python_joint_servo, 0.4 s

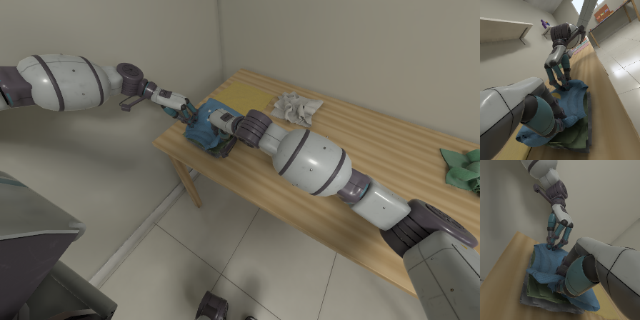R joints 81 13 -78 104 29 -49 26, 612 318 869, 24 27 -93, 39 85 35, 0, tips 17 43 154, 30 63 155, 6 65 156. L joints 92 83 -88 93 151 -52 -100, 618 463 868, 19 -30 -93, -25 90 -34, 0, tips 16 -46 153, 30 -60 154, 6 -64 156. Torso joints 443. Base. Head 26 54. Camera 199 32 1388, 52 25 -81, 44 -90 0
right.servo_j([1.418, 0.220, -1.355, 1.820, 0.505, -0.863, 0.458])
right.gripper.move(0.000)
right.move_thumb(0.017, 0.043, 0.154)
right.move_index(0.030, 0.063, 0.155)
right.move_middle(0.006, 0.065, 0.156)
left.servo_j([1.606, 1.443, -1.529, 1.617, 2.629, -0.909, -1.750])
left.gripper.move(0.000)
left.move_thumb(0.016, -0.046, 0.153)
left.move_index(0.030, -0.060, 0.154)
left.move_middle(0.006, -0.064, 0.156)
torso.move(0.443)
base.move(0.000, 0.000, 0.000)
head.move(0.451, 0.948)

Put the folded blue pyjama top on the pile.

right.servo_j([1.416, 0.229, -1.354, 1.831, 0.505, -0.866, 0.459])
right.gripper.move(0.044)
right.move_thumb(0.021, 0.024, 0.153)
right.move_index(0.030, 0.089, 0.155)
right.move_middle(0.006, 0.091, 0.155)
left.servo_j([1.606, 1.446, -1.527, 1.614, 2.629, -0.914, -1.750])
left.gripper.move(0.040)
left.move_thumb(0.022, -0.026, 0.153)
left.move_index(0.030, -0.088, 0.154)
left.move_middle(0.006, -0.089, 0.155)
